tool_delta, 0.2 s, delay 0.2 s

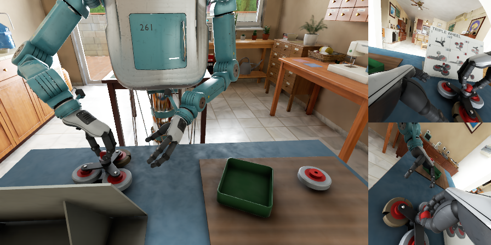R -236 349 455, 0 100 0, 93 0 -36, 13, tips 16 33 124, 24 62 125, 6 59 125. L -106 362 489, -80 57 -21, -25 0 97, 96, tips 15 12 123, 24 -105 124, 6 -106 125. Base. Camera 437, 0 48 88, 100 1 0

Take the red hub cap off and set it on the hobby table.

R502499500500501552487t503523491i498489497m500489495 L500500500t500500500m500500500
